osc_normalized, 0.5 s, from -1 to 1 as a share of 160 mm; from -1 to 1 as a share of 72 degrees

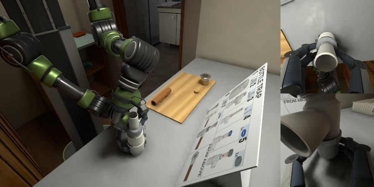R 528 109 27, 95 -10 -30, -11 -99 0, 49, tips 0 -33 145, 12 33 146, -12 34 146. L 531 105 137, 1 1 -100, 4 -100 -1, 39, tips 0 27 144, 12 -33 146, -12 -25 145. Base. Camera 890 -49 544, -70 40 -59, 55 83 -10

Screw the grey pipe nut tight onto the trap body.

[0.002, 0.001, -0.001, 0.000, 0.000, 0.000, 0.45, 0.000, 0.000, 0.000, 0.000, 0.000, 0.000, 0.000, 0.000, 0.000, 0.004, 0.046, -0.005, 0.001, -0.001, -0.416, 0.65, 0.000, 0.019, 0.006, 0.000, -0.024, 0.005, 0.000, -0.008, 0.003, 0.000, 0.000, 0.000]
